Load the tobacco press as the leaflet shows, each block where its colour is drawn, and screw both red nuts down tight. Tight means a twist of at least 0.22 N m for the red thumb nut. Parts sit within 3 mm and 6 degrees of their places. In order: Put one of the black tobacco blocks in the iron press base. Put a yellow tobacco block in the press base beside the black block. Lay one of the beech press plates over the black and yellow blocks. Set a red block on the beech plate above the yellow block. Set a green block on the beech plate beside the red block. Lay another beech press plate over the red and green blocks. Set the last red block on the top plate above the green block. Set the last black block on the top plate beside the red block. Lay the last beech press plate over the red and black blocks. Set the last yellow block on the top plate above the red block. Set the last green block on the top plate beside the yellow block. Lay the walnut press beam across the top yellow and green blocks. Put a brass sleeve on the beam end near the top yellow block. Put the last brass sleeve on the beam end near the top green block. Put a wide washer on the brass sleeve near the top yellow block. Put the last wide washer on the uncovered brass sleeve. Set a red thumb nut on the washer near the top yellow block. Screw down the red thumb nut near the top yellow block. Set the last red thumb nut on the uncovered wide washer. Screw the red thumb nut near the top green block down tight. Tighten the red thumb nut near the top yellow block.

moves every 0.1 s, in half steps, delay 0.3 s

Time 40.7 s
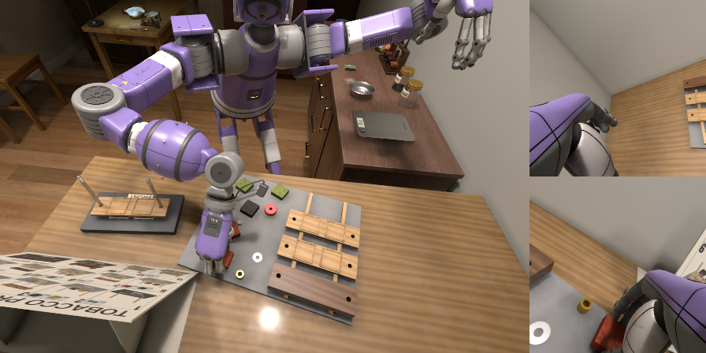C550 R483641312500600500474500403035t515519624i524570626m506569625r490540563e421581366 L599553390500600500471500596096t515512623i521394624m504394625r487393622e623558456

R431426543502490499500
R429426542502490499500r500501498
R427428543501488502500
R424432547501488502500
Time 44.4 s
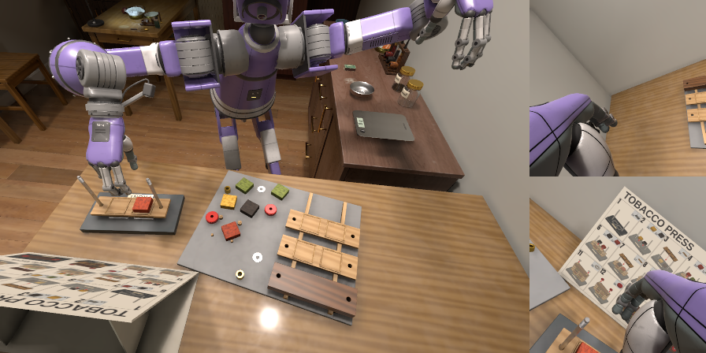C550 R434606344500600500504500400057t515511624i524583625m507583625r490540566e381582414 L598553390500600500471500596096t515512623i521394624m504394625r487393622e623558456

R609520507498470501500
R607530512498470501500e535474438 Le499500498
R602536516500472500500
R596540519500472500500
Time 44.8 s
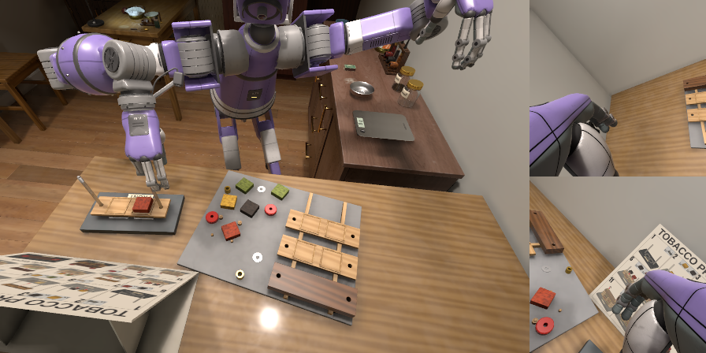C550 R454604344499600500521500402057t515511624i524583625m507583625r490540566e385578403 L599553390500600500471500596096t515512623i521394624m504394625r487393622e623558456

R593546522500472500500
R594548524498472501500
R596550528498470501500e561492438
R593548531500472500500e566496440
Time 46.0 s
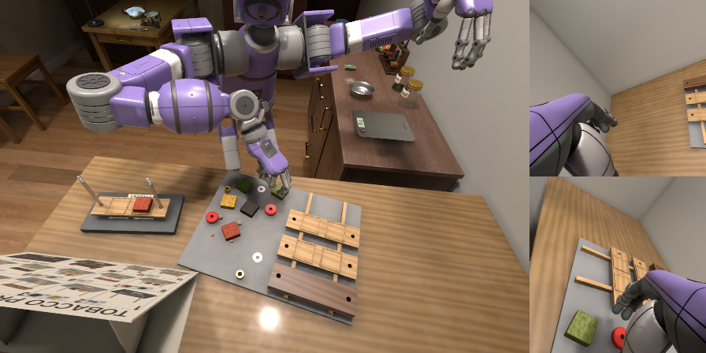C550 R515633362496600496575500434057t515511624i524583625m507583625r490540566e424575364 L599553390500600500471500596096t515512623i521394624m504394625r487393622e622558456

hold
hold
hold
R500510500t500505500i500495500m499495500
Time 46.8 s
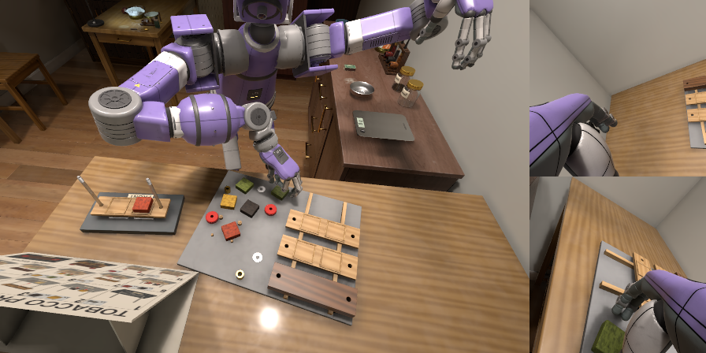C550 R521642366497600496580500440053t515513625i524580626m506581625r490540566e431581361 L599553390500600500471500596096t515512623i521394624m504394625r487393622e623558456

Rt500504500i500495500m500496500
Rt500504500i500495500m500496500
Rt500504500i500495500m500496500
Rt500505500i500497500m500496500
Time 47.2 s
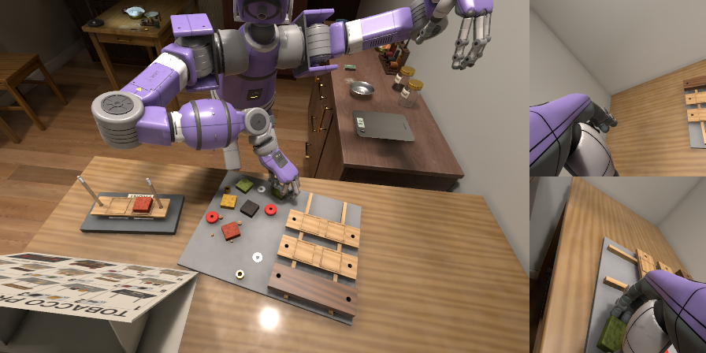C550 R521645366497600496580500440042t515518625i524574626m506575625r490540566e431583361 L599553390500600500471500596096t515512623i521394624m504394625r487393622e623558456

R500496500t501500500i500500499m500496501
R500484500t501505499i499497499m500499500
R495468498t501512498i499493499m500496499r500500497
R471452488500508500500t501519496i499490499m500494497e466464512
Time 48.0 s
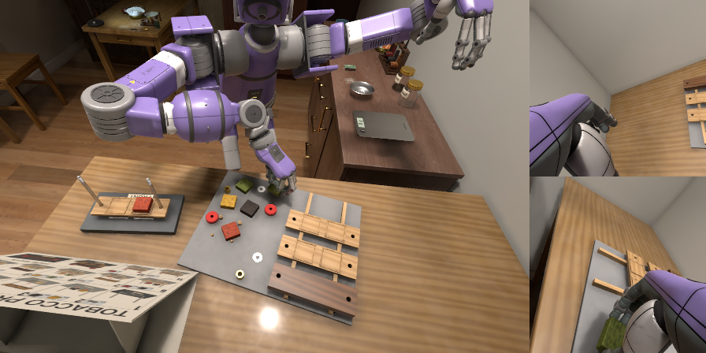C550 R517637364497600496578500437035t515521624i524571626m506571625r490540564e428579362 L599553390500600500471500596096t515512623i521394624m504394625r487393622e623558456

R412452465501524502500r500500497e426490557
R410450466501526502500e428494560
R410450470500526500500r500501497e433496564
R407448474500526500500
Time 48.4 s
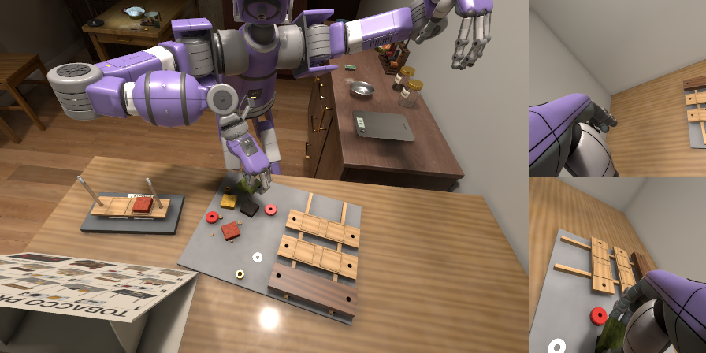C550 R497624355496600497564500423035t514521624i524570626m506571625r490540560e406573376 L599553390500600500471500596096t515512623i521394624m504394625r487393622e623558456

R407450478501524502500
R408452482499524503500r500501499
R403452484499526503500
R401460487501524502500
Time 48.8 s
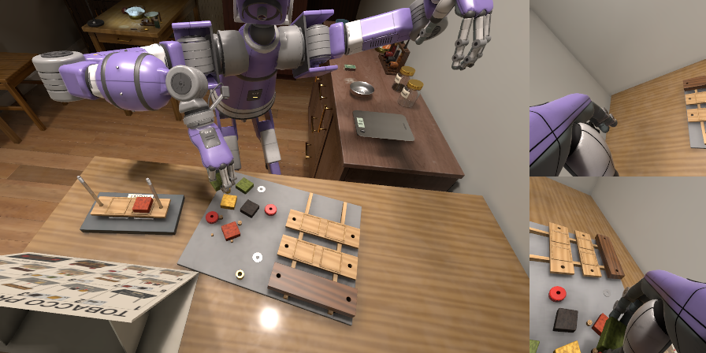C550 R477613350496600498549500413035t514521624i524570626m506571625r490541557e393574390 L598553390500600500471500596096t515512623i521394624m504394625r487393622e623558456

R399468486500524500500t502519496r500501499
R396478489500526500500
R396486493501526502500
R392492495501526502500
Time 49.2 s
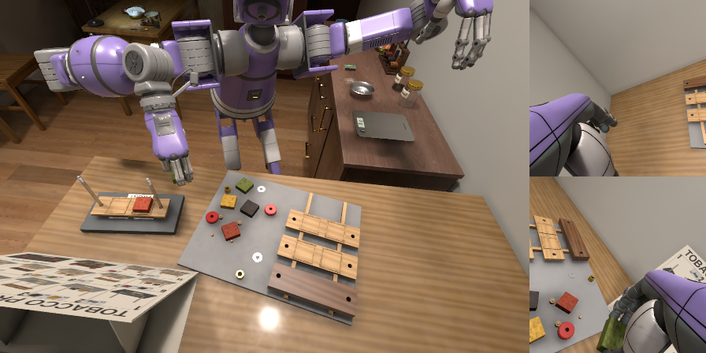C550 R455604346496600498531500405035t514521624i524570626m506571625r490542556e385578403 L599553390500600500471500596096t515512623i521394624m504394625r487393622e623558456

R393498499501524502500
R393504499501524502500
R400514498498524501500
R421546498498518501500e494528554
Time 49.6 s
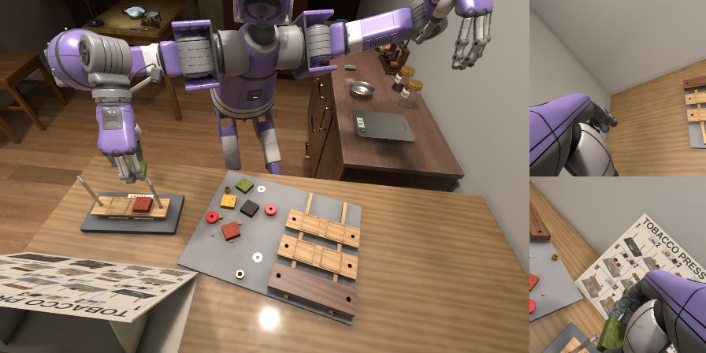C550 R432602345495600500513500401035t514521625i524570626m506571625r490543555e380583417 L599553390500600500471500596096t515512623i521394624m504394625r487393622e623558456

R448578500500512500500e498526548
R476596499e499518544
R496602500e499506533
R503596501e500504522
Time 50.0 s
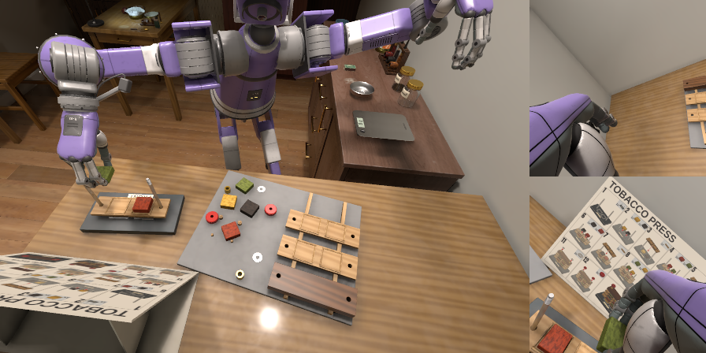C550 R415612345495600500499500400035t514521625i524570626m506571625r490543555e378589429 L598553390500600500471500596096t515512623i521394624m504394625r487393622e623558456

R500578500e501506513
R500552500498500501500e502504506
R501536502
R502516499
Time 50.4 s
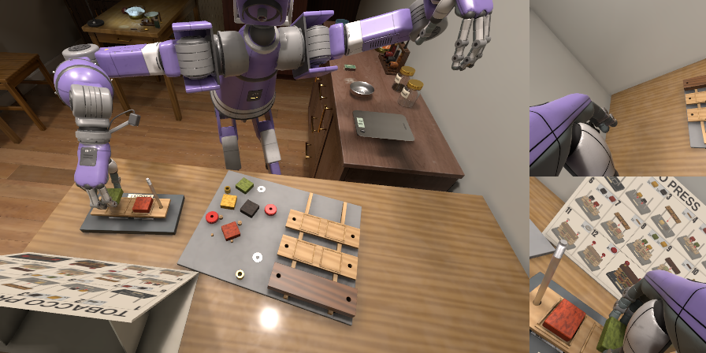C550 R414631345495600500499500400035t514521625i524570626m506571625r490543555e378590434 L599552390500600500471500596096t515512623i521394624m504394625r487393622e622558456

hold
hold
R500502500502502499500t502510498i499495499m500496499
R500500500t500501500i500500501m500499500
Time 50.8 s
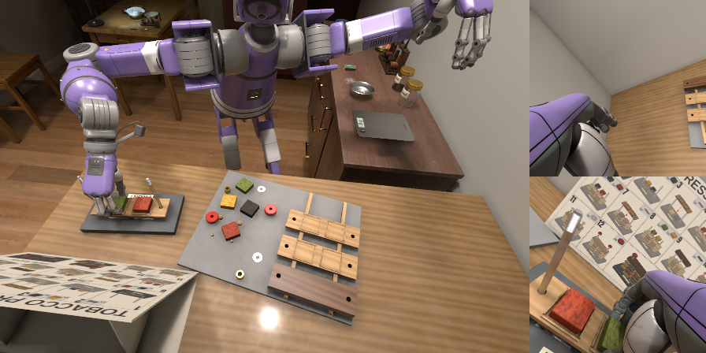C550 R414636345495600499499499400035t514521625i524570626m506571625r490543555e378590435 L599553391500600500471500596096t515512623i521394624m504394625r487393622e623558456

Rt500499500i500501500m500501500
Rt500499500i500502500m500502500
R500498500t500499500i500503500m500503500
R500494500t500498500i500504500m500503500
R500484500t500493500i500511499m500508500r500499504
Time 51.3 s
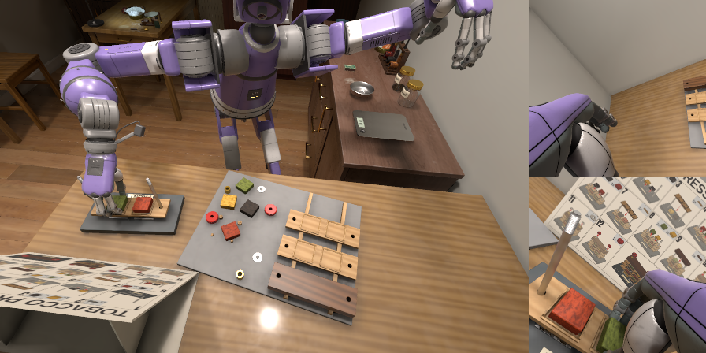C550 R414636345495600500498500400038t514518625i524570626m506572625r490543555e378590435 L599553390500600500471500596096t515512623i521394624m504394625r487393622e623558456

R500470500t500488500i500514499m500513500r500497506
R500442500t501485499i500517499m500517500r500497507
R502414499t501485500i500515500m500516500r500499506
R502398499m500510500r500500504e502496469
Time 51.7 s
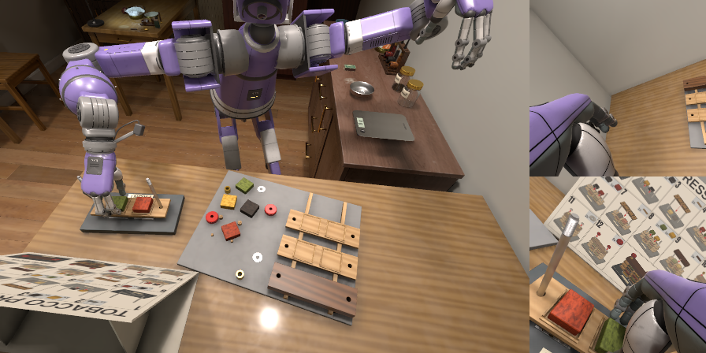C550 R414634345495600500498500400049t514514625i524578626m507578625r490542557e378590434 L599553390500600500471500596096t515512623i521394624m504394625r487393622e623558456

R510396498500502500500t500495500r500501503e502494458
R538414497500504500500r500500502
R569438495500504500500
R592468492500504500500
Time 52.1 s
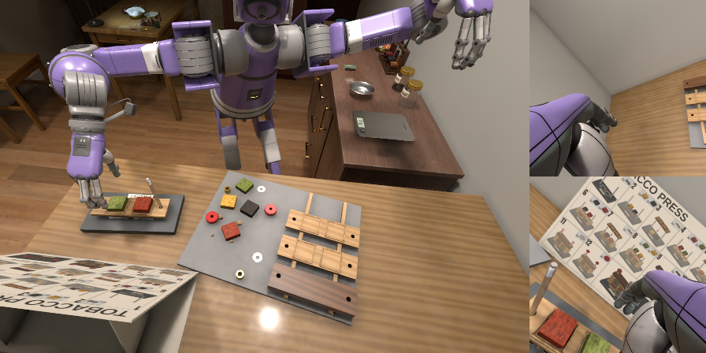C550 R414615345495600500498500400083t515498625i524596625m507596625r490540565e378589429 L599553390500600500471500596096t515512623i521394624m504394625r487393622e623558456

R603490492502506499500
R609500492502506499500
R607502492499506498500
R609506492499506498500
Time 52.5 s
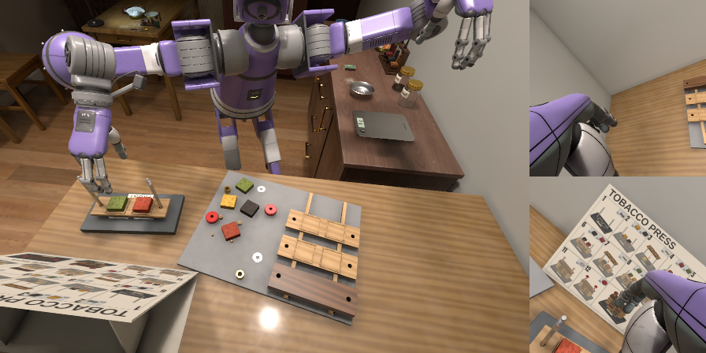C550 R427604344495600500495500400083t515498624i524596625m507596625r490540566e380583417 L599553390500600500471500596096t515512623i521394624m504394625r487393622e623558456

R609510492499506498500
R606516491499508498500e568464409
R606520491501508497500
R605526491499506498500
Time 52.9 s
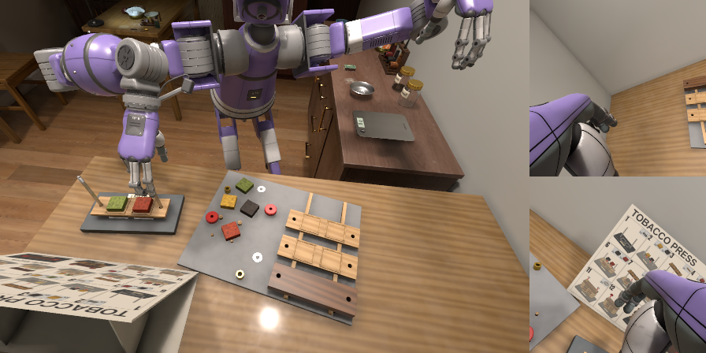C550 R454604342496600500490500401083t515498624i524596625m507596625r490540566e392574392 L599553390500600500471500596096t515512623i521394624m504394625r487393622e623558456

R603532492499506498500
R603534492499506498500e597490432
R605536493499506498500e602494438
R605536493499506498500e602500447
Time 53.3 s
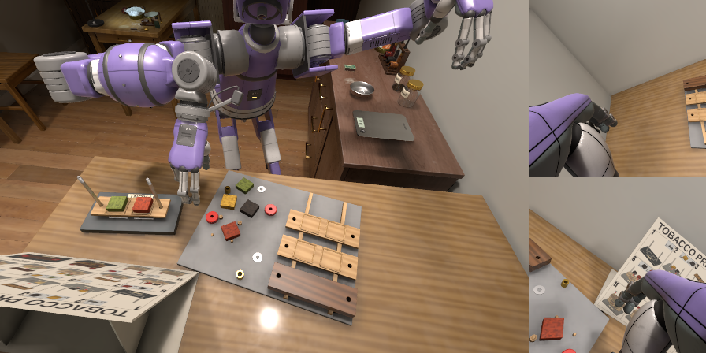C550 R476609340497600500484500401083t515498624i524596625m507596625r490540566e410569374 L599553390500600500471500596096t515512623i521394624m504394625r487393622e623558456

R601536493499506498500e605508456
R603534492499506498500e608512464
R601534493499506498500e606512474
R601536493499506498500e603518483
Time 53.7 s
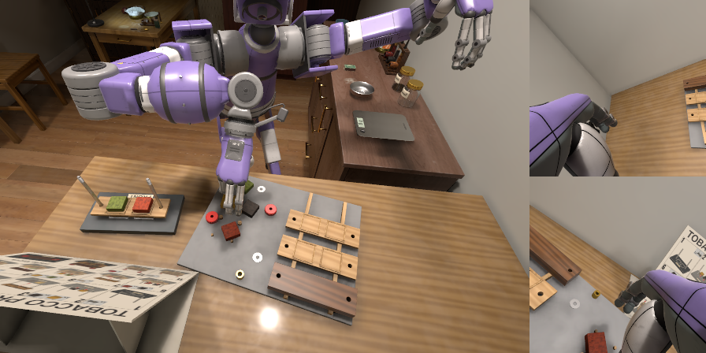C550 R499617339498600500479500402083t515498624i524596625m507596625r490540566e433569362 L599553390500600500471500596096t515512623i521394624m504394625r487393622e622558456

R603536492499506498500e604520490
R603534492498506496500e605522498
R603536492498506496500e602520506
R594536492499506498500
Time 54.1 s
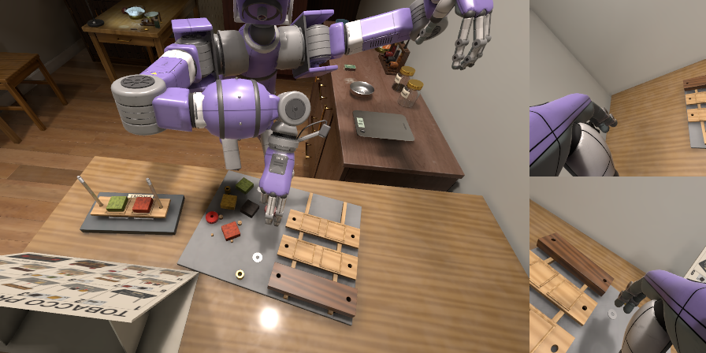C550 R518624337498600500475500403083t515498624i524596625m507596625r490540566e450571358 L599553390500600500471500596096t515512623i521394624m504394625r487393622e622558456

R584536493499504498500
R555538497499502498500
R523534497
R506522498
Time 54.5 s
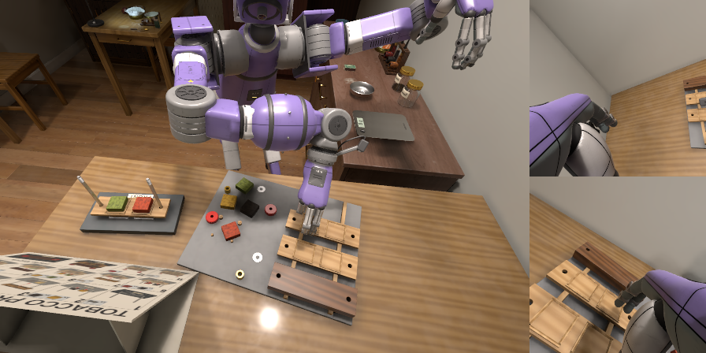C550 R542632336499600500470500405084t515498624i524596625m507596625r490540566e477578360 L599553390500600500471500596096t515512623i521394624m504394625r487393622e623558456

hold
hold
hold
R497512499t500505500i500495500m500495500
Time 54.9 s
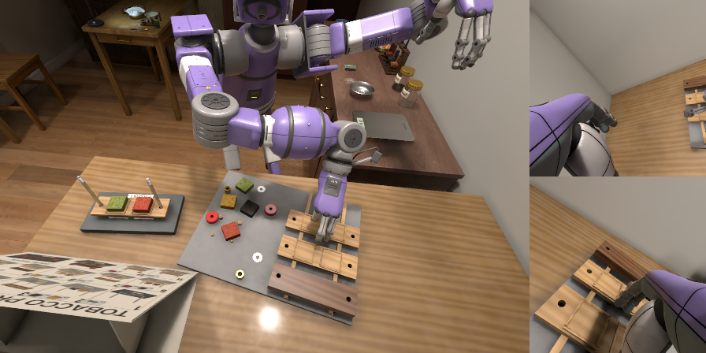C550 R548638335500600500469500405084t515498624i524596625m507596625r490540566e480581361 L598553390500600500471500596096t515512623i521394624m504394625r487393622e623558456

R497524499500502500500
R500526500i500495500m500495500
R503520501t500504500i500495500m500495500
Rt500504500i500495500m500495500
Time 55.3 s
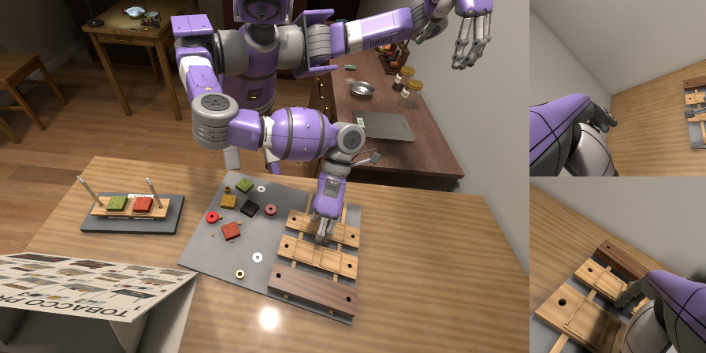C550 R547641335500600500469500405076t515501625i524592625m507592625r490540566e480582361 L599553390500600500471500596096t515512623i521394624m504394625r487393622e623558456

R500504500t500504500i500495500m500495500
Rt500504500i500495500m500495500
Rt500504500i500495500m500495500
Rt500504500i500495500m500495500
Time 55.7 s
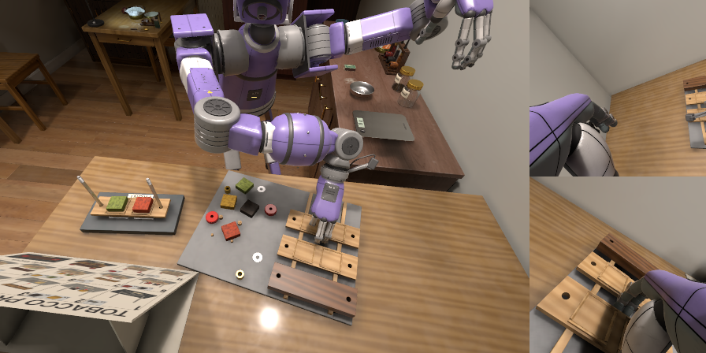C550 R548643335500600500469500405066t515506624i524587625m506587625r490540566e481584361 L599553390500600500471500596096t515512623i521394624m504394625r487393622e623558456

Rt500504500i500495500m500495500
Rt500504500i500495500m500495500
Rt500504500i500495500m500495500
Rt500501500i500499500m500499500
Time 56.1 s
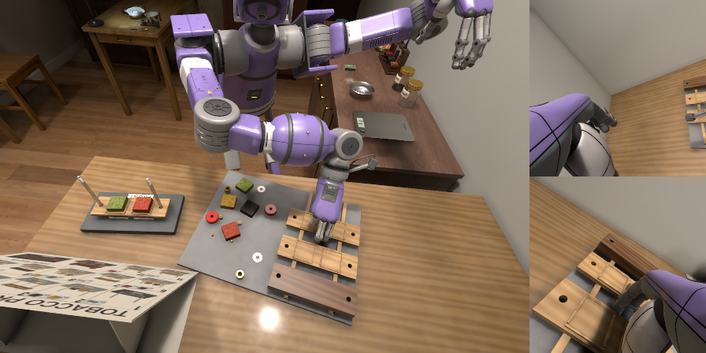C550 R548643335500600500469500405057t515509624i524582625m506582625r490540566e481584361 L599553390500600500471500596096t515512623i521394624m504394625r487393622e623558456

Rt500508500i499497500m500497499r500500499
Rt501517498i499494499m500494498r500500497
Rt501522497i499491499m500491498
Ri499490499r500500497
R500496500t501521496i499488498m499488497r500500497
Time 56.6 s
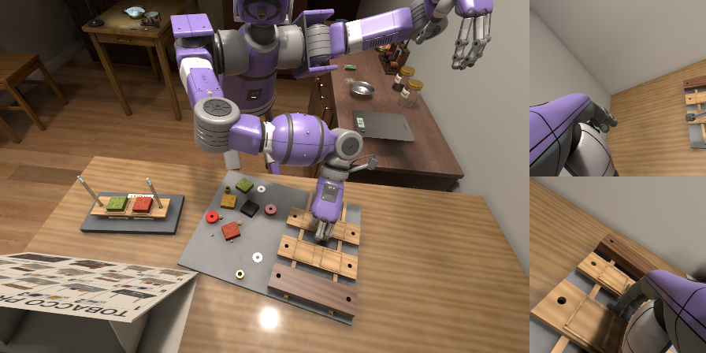C550 R548643335500600500469500405053t515511625i524579626m506579625r490540566e481584361 L599553390500600500471500596096t515512623i521394624m504394625r487393622e623558456

R498484501t501521497
R492468501r500500497e488478496
R468456502500498500500r500500497e466464490
R441450503500496500500
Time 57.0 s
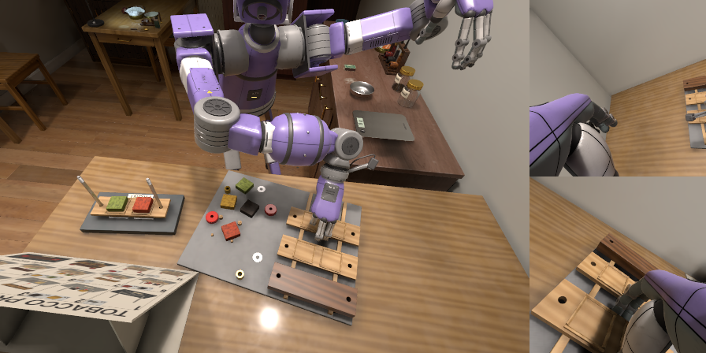C550 R547642335500600500469500405051t515513624i523578625m506578625r490540561e480583361 L599553390500600500471500596096t515512623i521394624m504394625r487393622e623558456

R420452505500494500500r500501498
R408456508500492500500
R402458508500492500500
R402458508501494502500r500501499e398472503
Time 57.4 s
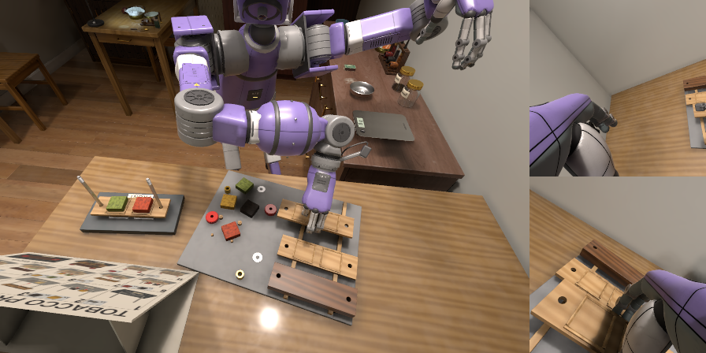C550 R539633336500600500471500404051t515512624i523578625m506578625r490540558e473578359 L599553390500600500471500596096t515512623i521394624m504394625r487393622e623558456

R404460507501494502500e398476510
R404460507501494502500e397480519
R402460508503494501500m500490498r500501499e399484527
R401456506503494501500e393486535
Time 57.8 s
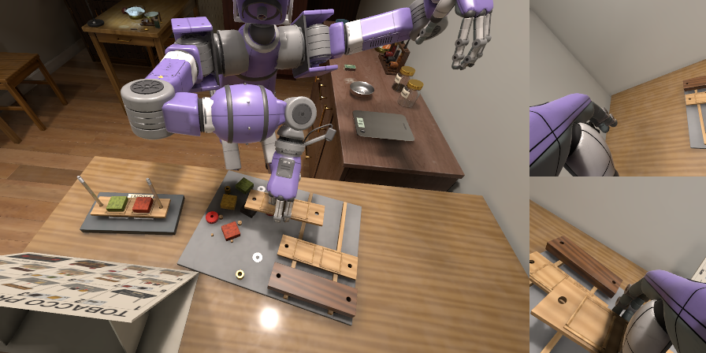C550 R515623338501600499477499403051t515512624i523578625m506578625r490542557e445571358 L599553390500600500471500596096t515512623i521394624m504394625r487393622e623558456

R404460507501492502500e401488543
R404460507500492500500e400494552
R402460508500494500500e402498560
R402462508501494502500
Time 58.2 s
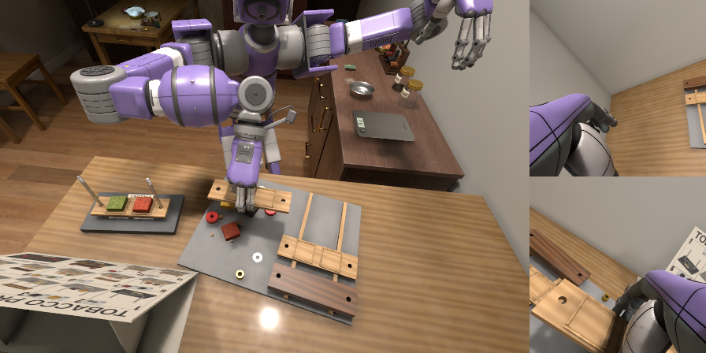C550 R494614339500600500482500402051t515512624i523578625m506578625r490543556e423568366 L599553390500600500471500596096t515512623i521394624m504394625r487393622e623558456

R399466507501494502500
R399474507500494500500
R397480508500492500500
R395484509501492502500
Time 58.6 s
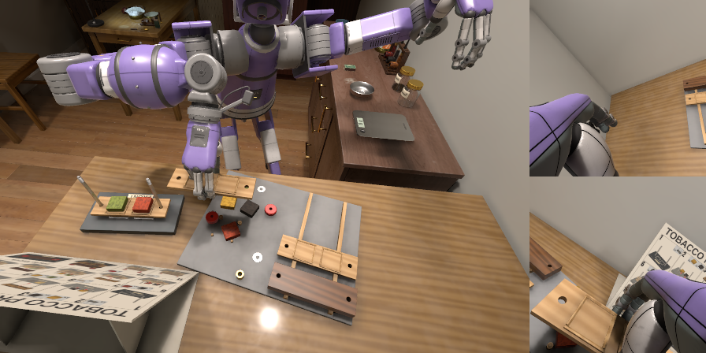C550 R475607341500600499486499401051t515512624i523578625m506578625r490543556e407569376 L599553390500600500471500596096t515512623i521394624m504394625r487393622e623558456

R393490508501494502500
R393492508500494500500
R397496508500494500500
R397496508501494502500
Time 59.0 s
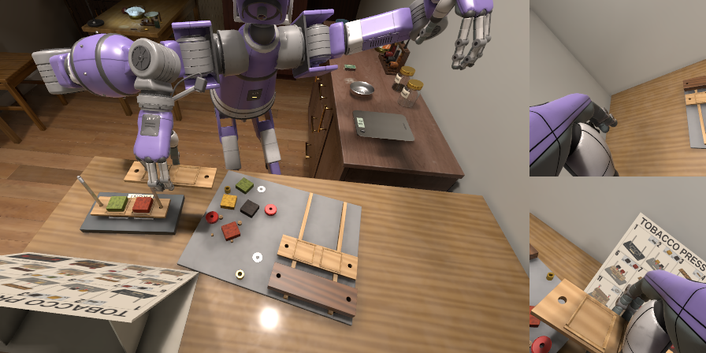C550 R450603343500600500492500400051t515512624i523578625m506578625r490543556e387577400 L599553390500600500471500596096t515512623i521394624m504394625r487393622e623558456

R404502507501494502500e480534573 Le500500500
R414510507500494500500e487534564
R446522505500496500500
R479528502
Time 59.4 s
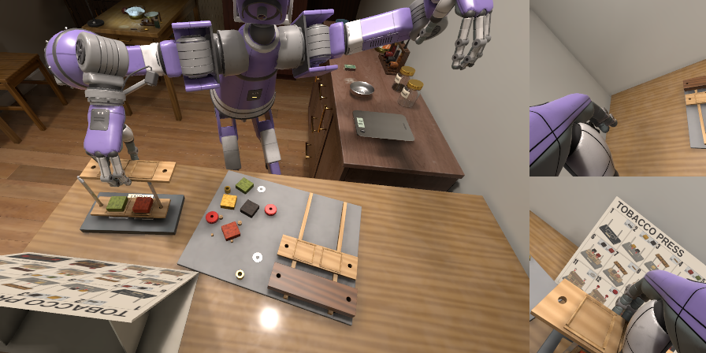C550 R430602344500600500496500400051t515512624i523578625m506578625r490543556e381582415 L599553390500600500471500596096t515512623i521394624m504394625r487393622e623558456

R496520500
hold
hold
hold
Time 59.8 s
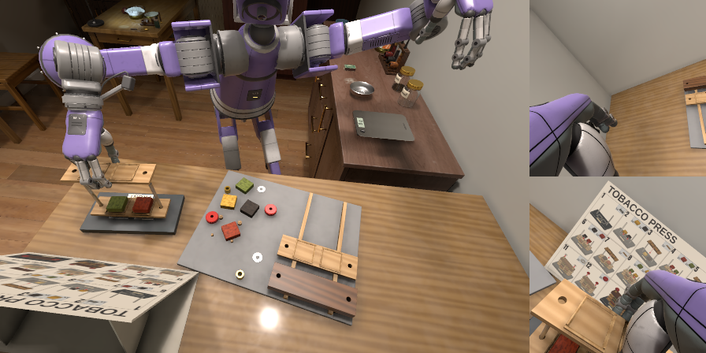C550 R421607345500600500499500400051t515512624i523578625m506578625r490543556e379587425 L599553390500600500471500596096t515512623i521394624m504394625r487393622e622558456

R502502499
R501504497502500499500
R501504497503500501500
R501506497
R500508500500500500500
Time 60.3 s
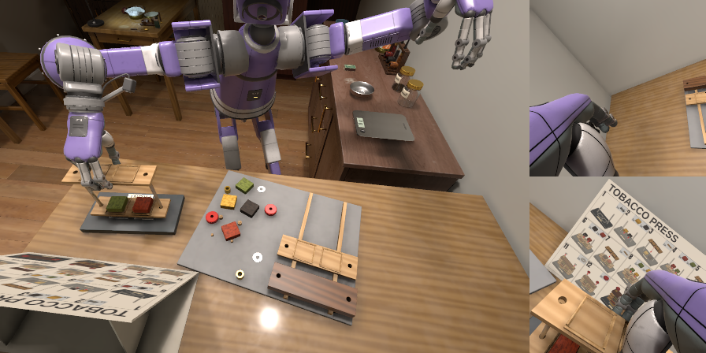C550 R421608345500600500498500400051t515512624i523578625m506578625r490543556e379587425 L599553390500600500471500596096t515512623i521394624m504394625r487393622e622558456

R500506500
R500504500
R500506500
R500506500
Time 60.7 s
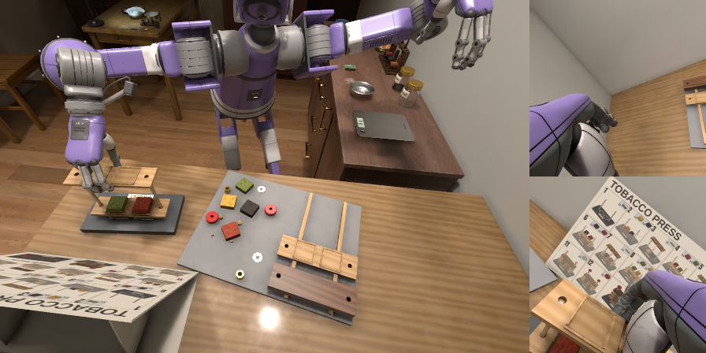C550 R421609345500600501498501400051t515512624i523578625m506578625r490543556e379587425 L599553390500600500471500596096t515512623i521394624m504394625r487393622e622558456

R500506500
R500506500
R500506500
hold
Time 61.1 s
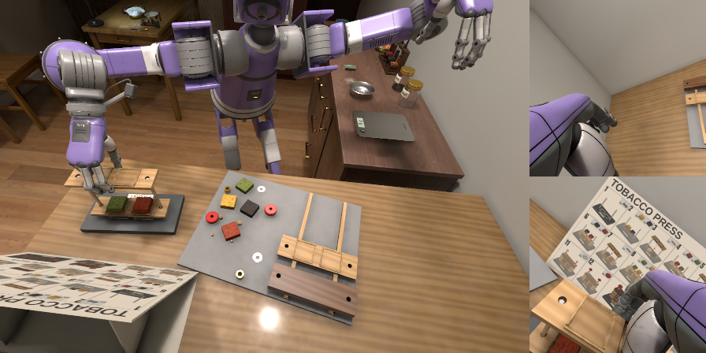C550 R421610345500600501498501400051t515512624i523578625m506578625r490543556e379587426 L599553390500600500471500596096t515512623i521394624m504394625r487393622e622558456

hold
hold
R500514500
R500530500
R500544500
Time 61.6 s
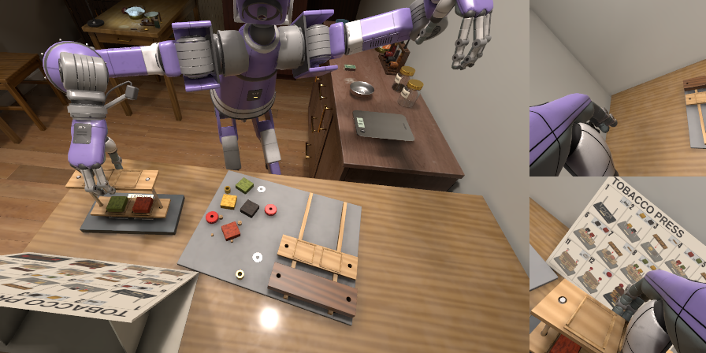C550 R421611345500600501498501400051t515512624i523578625m506578625r490543556e379587426 L599553390500600500471500596096t515512623i521394624m504394625r487393622e622558456

R500552500e500510515
R500556500e498510516
R500554500e499506513
R500550500
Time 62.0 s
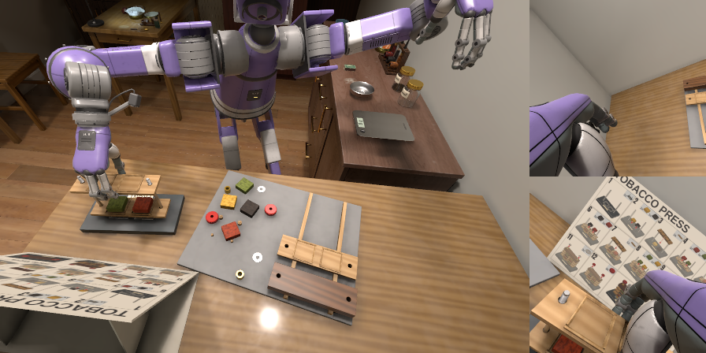C550 R421619345499600501499501400051t515512624i523578625m506578625r490543556e378588429 L599553390500600500471500596096t515512623i521394624m504394625r487393622e623558456

R500542500
R500534500
R501526502
R500512500
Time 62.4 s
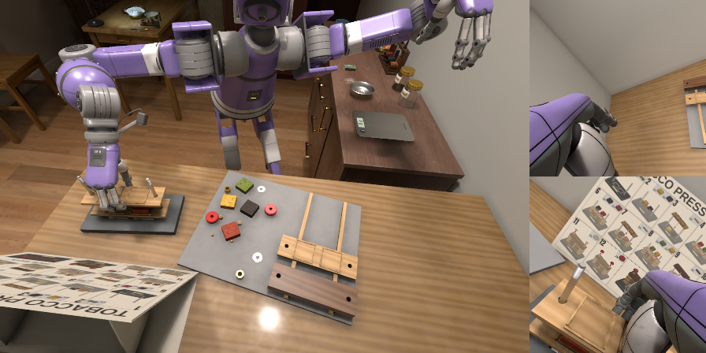C550 R421630345500600501499501400051t515512624i523578625m506578625r490543556e378589431 L599553390500600500471500596096t515512623i521394624m504394625r487393622e622558456

hold
hold
R500500500t501511499i500495500m500495499
R500498500t500499500i500499500m500499500
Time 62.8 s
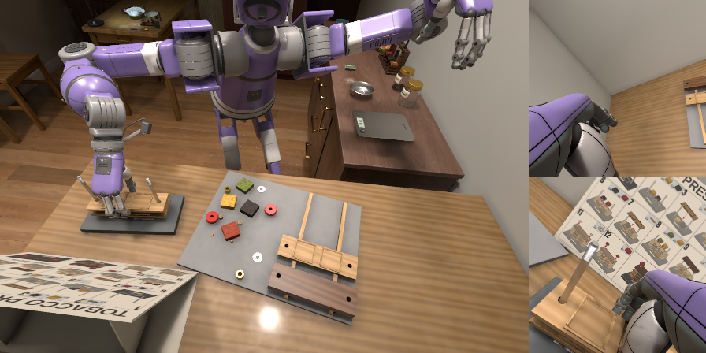C550 R421634345500600501499501400051t515512624i523578625m506578625r490543556e378588431 L599553390500600500471500596096t515512623i521394624m504394625r487393622e622558456

Ri500501500m500501500
Rt500499500i500502500m500502500
R500496500t500499500i500503500m500503500
R500494500t500498500i500503500m500503500
R500484500t500497500i500505500m500505500r500499504
R500470500t500498500r500499505
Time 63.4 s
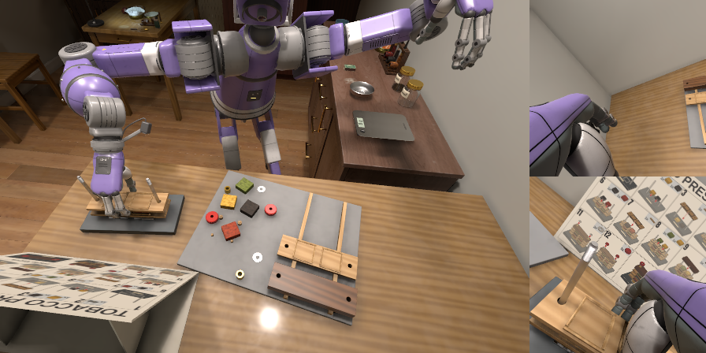C550 R421634345500600501499501400055t515510624i524580625m506580625r490543556e378588431 L599553390500600500471500596096t515512623i521394624m504394625r487393622e622558456

R500442500t501500500r500499505
R502416499t500501500r500499505e501500482
R506398498500502500500r500499505e503500466
R514398497500506500500
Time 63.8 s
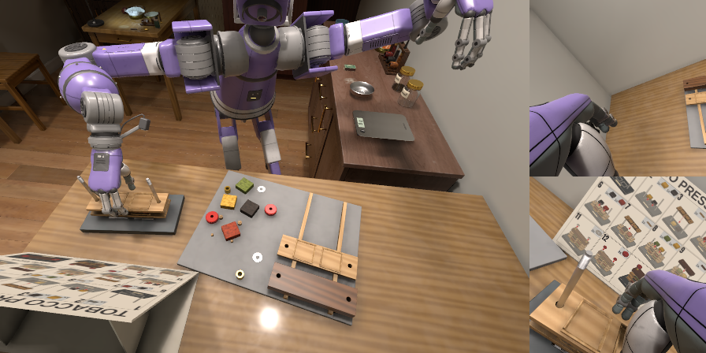C550 R421630345500600501498501400062t515507624i524584625m506584625r490542559e378588431 L599553390500600500471500596096t515512623i521394624m504394625r487393622e622558456

R542422491502518499500
R572450485502528499500
R589478480501536502500
R591496480501538502500
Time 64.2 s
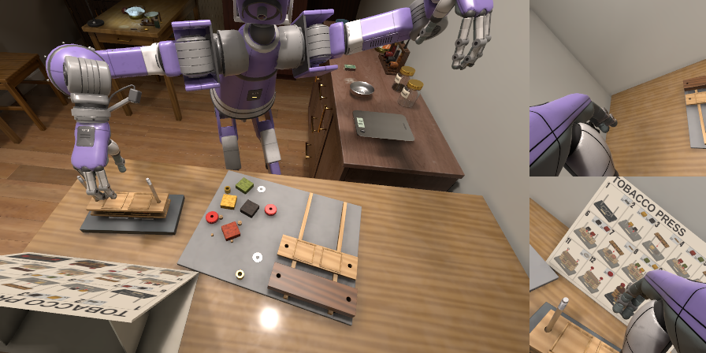C550 R422610344500600500496500400062t515508624i524585625m506585625r490541565e379587425 L599553390500600500471500596096t515512623i521394624m504394625r487393622e623558456

R589504480500538500500
R587510481497538499500
R586522482498538501500e571466404
R581530482500538500500r500500501e576472412
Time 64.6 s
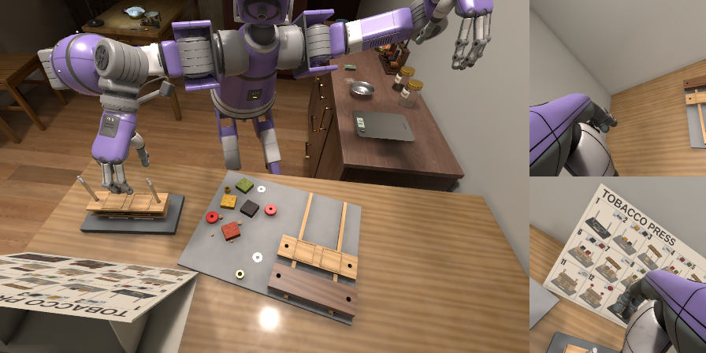C550 R439604341500600501472501404062t515508624i524585625m506585625r490541565e385578403 L599553390500600500471500596096t515512623i521394624m504394625r487393622e623558456

R577538483500538500500e582476421
R574550485499538498500e585472433
R570560486499538498500e588468442
R564562487500538500500e590470450
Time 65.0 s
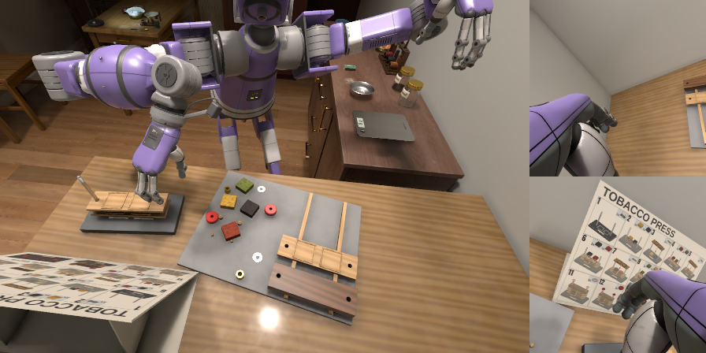C550 R460609336500600501444501417062t515508624i524585625m506585625r490541566e405570378 L599553390500600500471500596096t515512623i521394624m504394625r487393622e622558456

R564568487500538500500e596468456
R564568487498536501500e601482461
R559566486497536499500e593512464
R552562489499532498500e577530471
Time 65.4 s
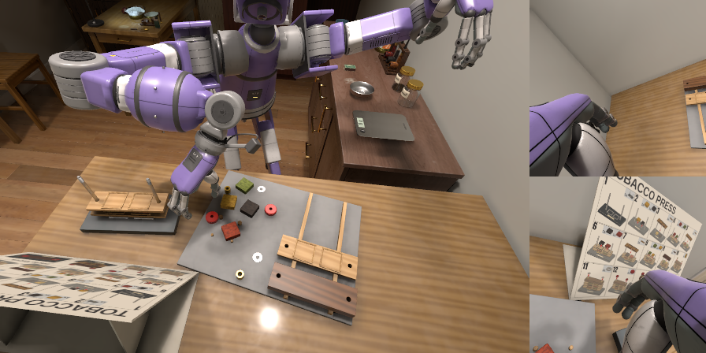C550 R473620334500600501425501434062t515508624i524585625m506585625r490541566e419565368 L599553390500600500471500596096t515512623i521394624m504394625r487393622e622558456

R534554493499520498500
R514542498500508500500
R503522501
hold
